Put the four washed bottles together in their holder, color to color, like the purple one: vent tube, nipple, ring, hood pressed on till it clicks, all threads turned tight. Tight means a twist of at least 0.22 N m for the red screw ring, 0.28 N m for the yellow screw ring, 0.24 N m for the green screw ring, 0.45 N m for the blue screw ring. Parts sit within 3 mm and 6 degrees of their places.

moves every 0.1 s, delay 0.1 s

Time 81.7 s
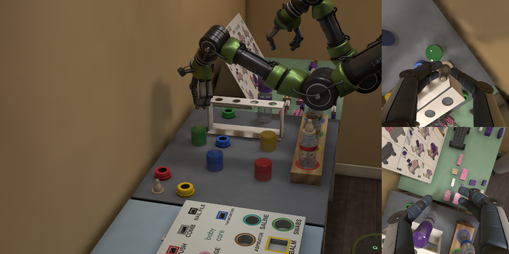C526 R572640700497591540600500509050t500466646i512533647m488533647e638662674 L496667642489599495456500590016t500517645i512486646m488481647e584639595

R501484500e498485500 L501484500e498484501
R501475500e498477500 L501475500e498475501
R502467499e496471500 L502467500e497470501
R502466499e496469500 L502466499e497468501
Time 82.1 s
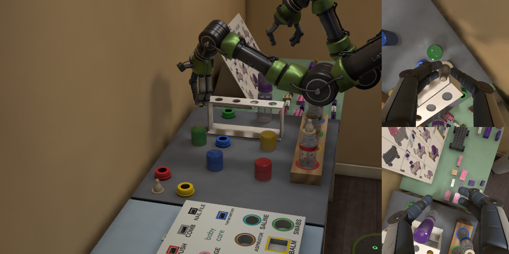C526 R572635700497591540600500509050t500466646i512533647m488533647e638658675 L495661642489599495456500590016t500517645i512486646m488481647e584635596

R501467499e497469500 L501467499e498468501
R501469500e498470500 L501469499e498468501
R501470500e499471500 L501470500e498469501
R501471500e500472500 L501471500m500511496e498470501
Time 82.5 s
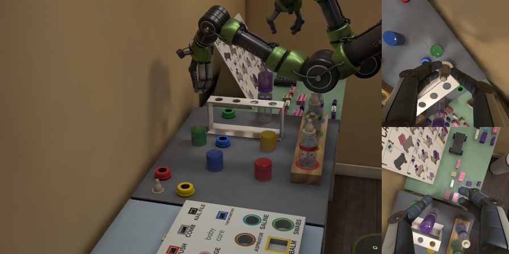C526 R572624700497591540600500509050t500466646i512533647m488533647e637648675 L496651642489599495456500590016t500517645i512486646m488481647e584625596

R501471500e500472500 L501471500e498470501
R501473500e501472500 L501472500e499470500
R501477500e505474499 L501477500e500472500
Re505482499 L501485499e500480500
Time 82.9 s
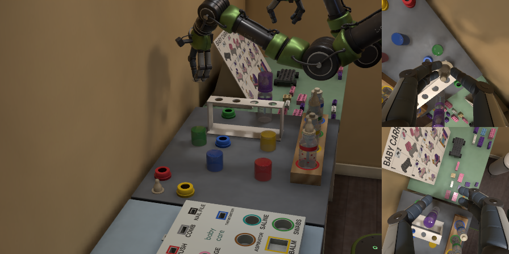C526 R572615700497591540600500509050t500466646i512533647m488533647e637638675 L495642642489599495456500590016t500517645i512486646m488481647e584616596

R501493499
hold
L501499500
hold
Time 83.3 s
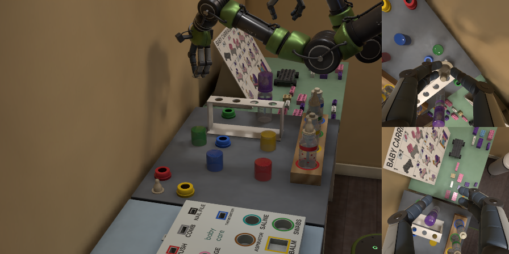C526 R572613700497591540600500509050t500466646i512533647m488533647e638634675 L496639642489599495456500590016t500517645i512486646m488481647e584611595

hold
hold
B501501500
B501509501
B501522501
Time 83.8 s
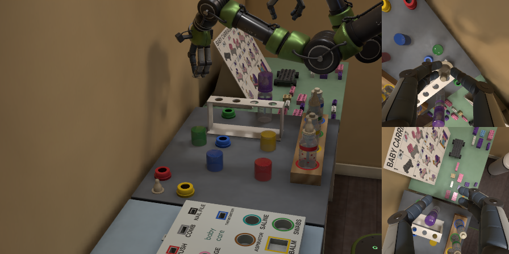C526 R572613700497591540600500509050t500466646i512533647m488533647e638634674 L496639642489599495456500590016t500517645i512486646m488481647e584611595

B502537501
B503549501
B503558502
B503563502
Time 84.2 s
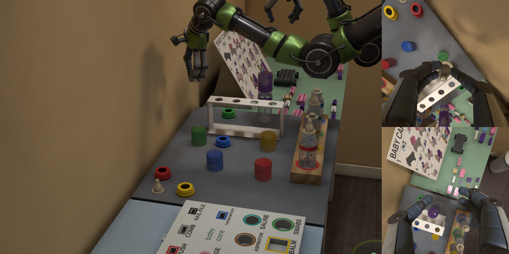C526 R567613688496592540600500509050t500466646i512533647m488533647e633634662 L491639630489599494456500590016t500517645i512486646m488481647e580612583

B503563502
B503559501
B503552501
B503543501
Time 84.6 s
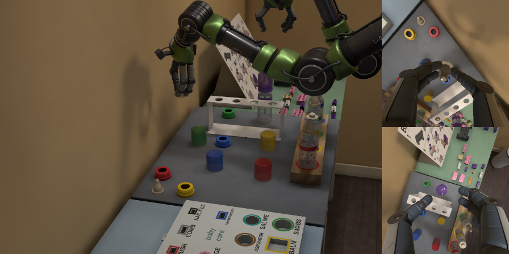C526 R557613662496591541600500509050t500466646i512533647m488533647e624634638 L481639604489599495455500589016t500517645i512486646m488481647e571611558

Lt500492497i500506498m500512495 B502531501
B501516501
hold
hold
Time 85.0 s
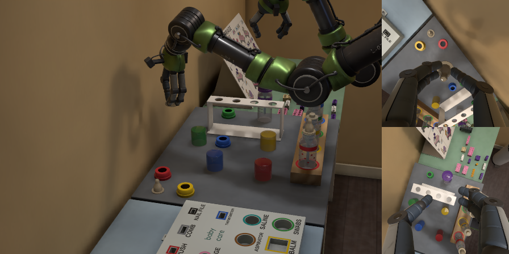C526 R552613648496591541600500510050t500466646i512533647m488533647e619634625 L476640590489599495455500589017t500517645i512486646m488482647e566611545

R503500504
hold
hold
hold
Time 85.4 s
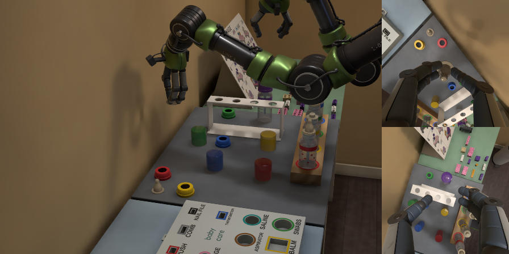C526 R553613651496592540600500510050t500466646i512533647m488533647e619634625 L477639592489599494455500589017t500517645i512486646m488482647e566611546

hold
hold
hold
L515498502500501500500
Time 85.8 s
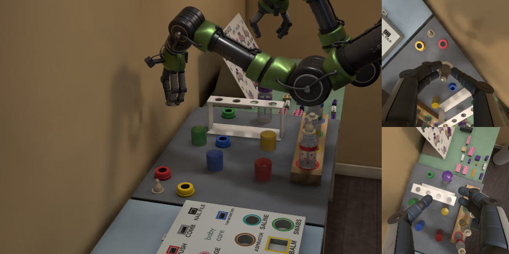C526 R553613649496591541600500510050t500466646i512533647m488533647e619634625 L477639591489599495455500589017t500517645i512486646m488482647e566611545

L529498502500502500500
L548501503500503500500
L559503503500504499500
L567505504500504499500
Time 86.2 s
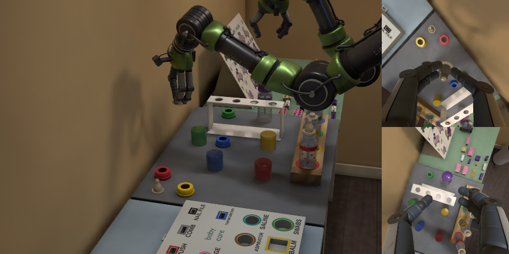C526 R553613650496591540600500510050t500466646i512533647m488533647e619634625 L484639592489599495456500590017t500517645i512486646m488482647e571616545

L570505505500504499500
L571505505500504499500
L571505505500505498500
L570504505500505498500
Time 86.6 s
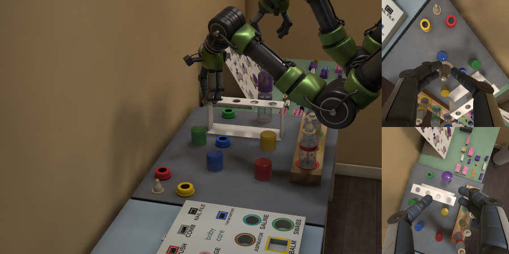C526 R553613650496591540600500510050t500466646i512533647m488533647e619634625 L506641594489599496461500592017t500517645i512486646m488482647e585628543

L570503505500505498500
L570502505500505499500
L571502505500505499500
L571503505500505499500
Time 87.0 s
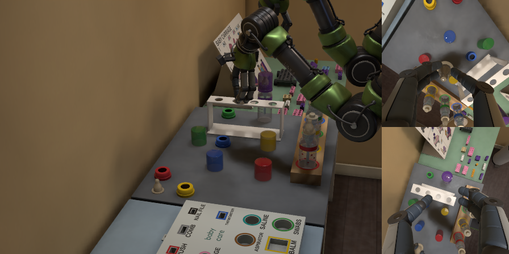C526 R553613650496591540600500510050t500466646i512533647m488533647e619634625 L528642596490599497466500594017t500517645i512486646m488482647e598636541

L571504505500504498500
L570505505500504498500
L570506504500504498500
L570506505500505498500
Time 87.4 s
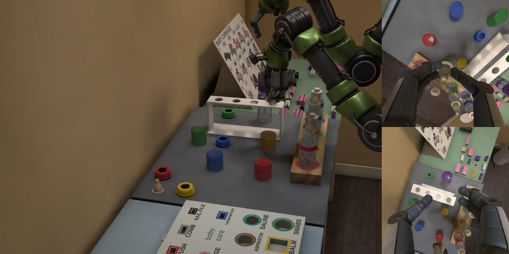C526 R553613650496591540600500510050t500466646i512533647m488533647e619634625 L551643598491600497471500596017t500517645i512486646m488482647e611641537

L567508505500505499500
L556513504500504499500
L541519502
L524518501
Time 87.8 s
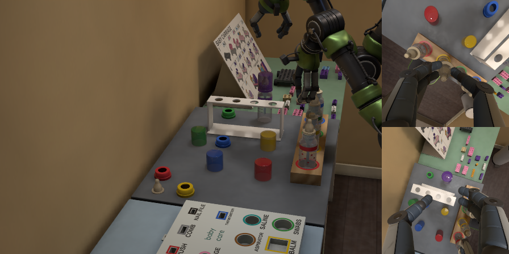C526 R553613650496591540600500510050t500466646i512533647m488533647e619634625 L573646600491600497476500597017t500517645i512486646m488482647e622644531

L511513500501501499500
L504507500
hold
hold
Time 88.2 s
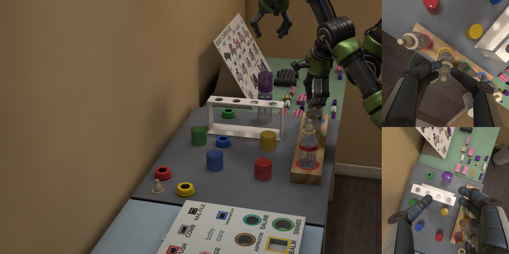C526 R553613650496591540600500510050t500466646i512533647m488533647e619634625 L579651601492600498477500597017t500517645i512486646m488482647e626645526

hold
Lt500492498i500505499m500512495
hold
hold
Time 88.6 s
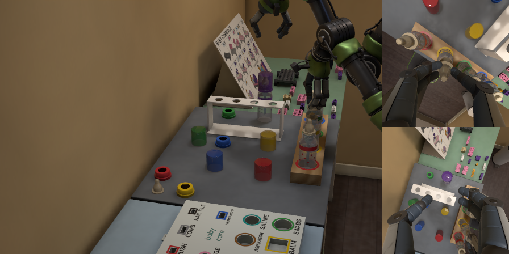C526 R553613650496591540600500510050t500466646i512533647m488533647e619634625 L579652601493600498477500597015t500517645i512485646m488484646e626645526

L501502500498500500500t500494498m500507497
L501505501496499499500t500495499i500504499m500505499
L502512502495499498500
L502518502495499498500
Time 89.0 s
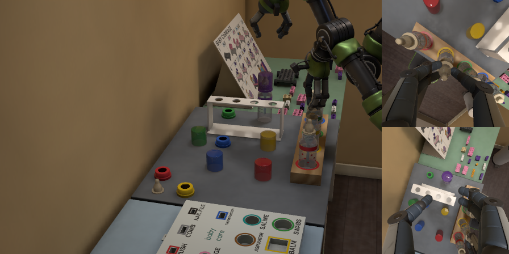C526 R553613650496591540600500510050t500466646i512533647m488533647e619634625 L579652601493600496477502597016t500518645i512485647m488484645e626645526

L501521502496500499500t500494498m500505498
L501518500
L501512500
hold
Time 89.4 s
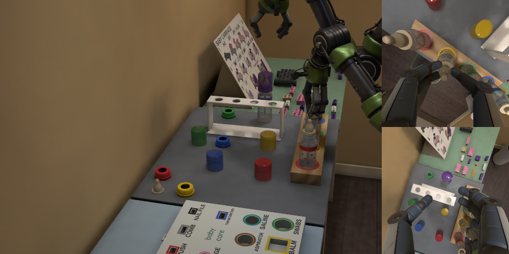C526 R553613650496591540600500510050t500466646i512533647m488533647e619634625 L579659601495599491477507597016t500518645i512485647m488484646e626645527

L501503499
Lt500494498i500506498m500506498
Lt500492498i500507498m500507498
Lt500492497
R497504503499498500500 L501502499t500496499i500504499m500504499
R492513508497493500500 L501501499t500501500i500501500m500501500
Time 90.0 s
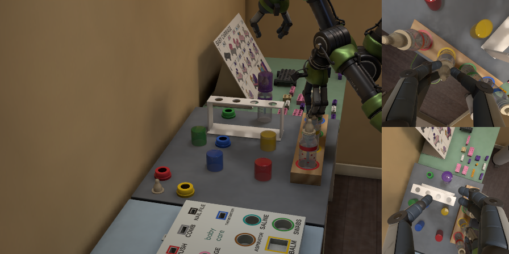C526 R553613650496591540600500510050t500466646i512533647m488533647e619634625 L579659601494600492477507597016t500517645i512485647m488484645e627645526

R484526516495488499500 L501500499t500502500i500498500m500498500
R478540523494483499500 Lt500503500i500497500m500497500
R473550528492480499500 Lt500504500i500495500m500496500
R472555530492478498500 Lt500508500i500489500m500491500
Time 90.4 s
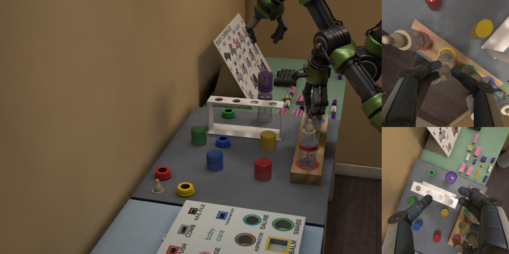C526 R548620654493593536598499520050t500466646i512533647m488533647e622635629 L579659601494599492477507597019t500519645i512484647m488482646e626645526

R471557531491478498500 L501491499t500514501i500480500m500482501
R471557531491477498500 L502476499i500486500m500480501
R471557531492477497500 L498459498i500492500m500490501
R472557531492477497500 L491449496500499501500t500503500i500499500m500499500
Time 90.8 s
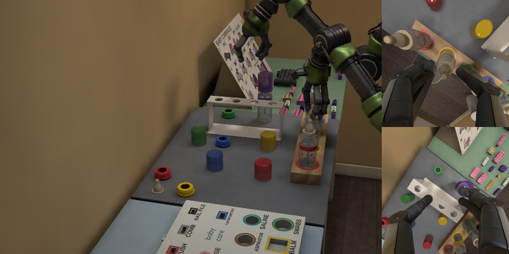C526 R538638663489596525590499544050t500466646i512533647m488533647e625637635 L579657601495599492477507597046t500531646i512468647m488467646e626645527

R472558531493477496500 L476454494500498501500m500503500
R474560529493478496500 L458471491500496502500m500503500
R476561527495478496500 L443491489500496503500
R478563523496479496500 L436505489500495503500
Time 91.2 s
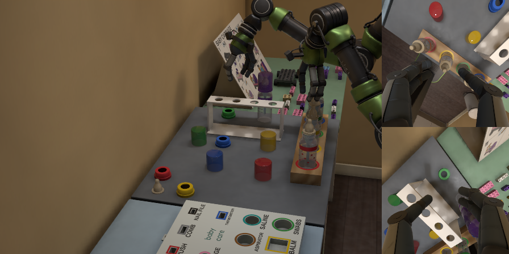C526 R529658673489599513576500565050t500466646i512533647m488533647e621633642 L573642600494599492475506597051t500534646i512467647m488466647e619643535

R483561517497481497500 L434512489500495504500
R489557511498486498500 L435516489500495504500
R495545505 L435518489501495504500
R499527502500496500500 L436520489501495504500
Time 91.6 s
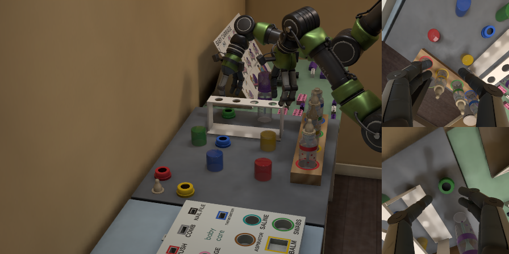C526 R522678680492599507560500580050t500466646i512533647m488533647e614626649 L551645597491599491469506595050t500534646i512467647m488467647e611641537

L436521489501495504500
L436523490500495504500
L436523490500495504500
L436524490500495504500
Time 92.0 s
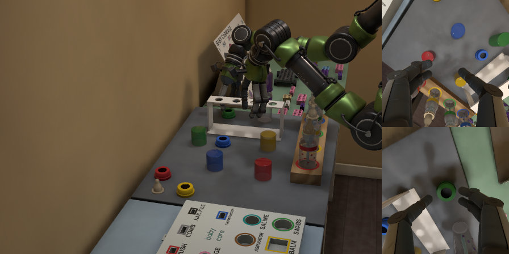C526 R522685680491599506557500582050t500466646i512533647m488533647e613625650 L530652593488599491464504593050t500534646i512467647m488467647e604639537

L437524490500495504500
L437525490500495504500
L438526490500495504500
L438526490500495504500
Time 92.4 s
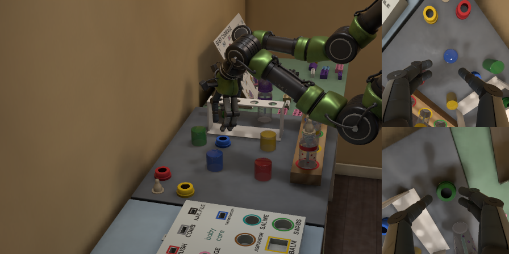C526 R522685680491599506557500582050t500466646i512533647m488533647e613625650 L509660590485598490458503591050t500534646i512467647m488467647e595635538

L438527490500495504500
L438527490500495504500
L439528490500495504500
L440529489500495504500
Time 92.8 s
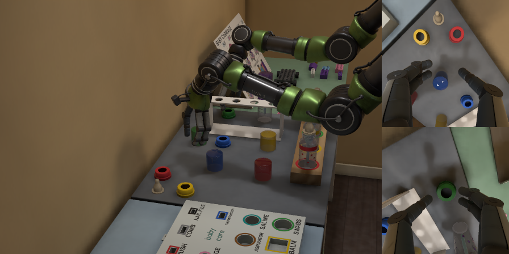C526 R522685680491599506557500582050t500466646i512533647m488533647e613625650 L488669586483598488453502588050t500534646i512467647m488467647e583628540

L448532491500496504500
L462535493
L478531496
L491520497
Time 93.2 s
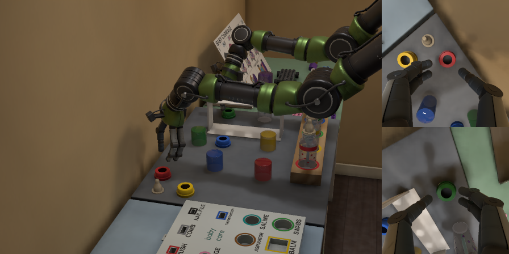C526 R522685680491599506557500582050t500466646i512533647m488533647e613625650 L470680583481597487449501586050t500534646i512467647m488467647e570617542

hold
L501501500501500501500
hold
L502499500
